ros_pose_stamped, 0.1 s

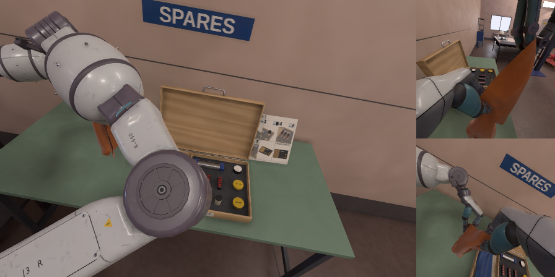R 623 35 528, -6 5 -100, 93 36 -3, 0, tips 21 51 154, 30 64 155, 8 60 154. L 687 129 380, -47 -37 -80, -64 77 1, 0, tips 20 -49 154, 31 -63 155, 8 -60 154. Base. Camera 296 -562 928, 67 31 -67, 52 -84 13
right_pose: {position: {x: 0.6227, y: 0.0345, z: 0.5283}, orientation: {x: -0.565, y: -0.824, z: -0.006, w: 0.039}}
right_gripper: {position: 0.0000}
right_thumb: {thumb_x: 0.0213, thumb_y: 0.0512, thumb_z: 0.1539}
right_index: {index_x: 0.0298, index_y: 0.0639, index_z: 0.1552}
right_middle: {middle_x: 0.0080, middle_y: 0.0604, middle_z: 0.1544}
left_pose: {position: {x: 0.6867, y: 0.1292, z: 0.3804}, orientation: {x: 0.322, y: -0.893, z: 0.102, w: 0.299}}
left_gripper: {position: 0.0000}
left_thumb: {thumb_x: 0.0202, thumb_y: -0.0491, thumb_z: 0.1540}
left_index: {index_x: 0.0306, index_y: -0.0634, index_z: 0.1552}
left_middle: {middle_x: 0.0084, middle_y: -0.0599, middle_z: 0.1543}
base: {forward: 0.0000, left: 0.0000, turn_left: 0.000}

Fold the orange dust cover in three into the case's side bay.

right_pose: {position: {x: 0.6206, y: 0.0321, z: 0.5273}, orientation: {x: -0.611, y: -0.791, z: -0.004, w: 0.038}}
right_gripper: {position: 0.0005}
right_thumb: {thumb_x: 0.0268, thumb_y: 0.0920, thumb_z: 0.1338}
right_index: {index_x: 0.0280, index_y: 0.0363, index_z: 0.1423}
right_middle: {middle_x: 0.0067, middle_y: 0.0477, middle_z: 0.1476}
left_pose: {position: {x: 0.6971, y: 0.1300, z: 0.3869}, orientation: {x: 0.320, y: -0.902, z: 0.093, w: 0.276}}
left_thumb: {thumb_x: 0.0267, thumb_y: -0.0898, thumb_z: 0.1339}
left_index: {index_x: 0.0278, index_y: -0.0347, index_z: 0.1416}
left_middle: {middle_x: 0.0067, middle_y: -0.0479, middle_z: 0.1471}
base: {forward: 0.0000, left: -0.0001, turn_left: 0.000}
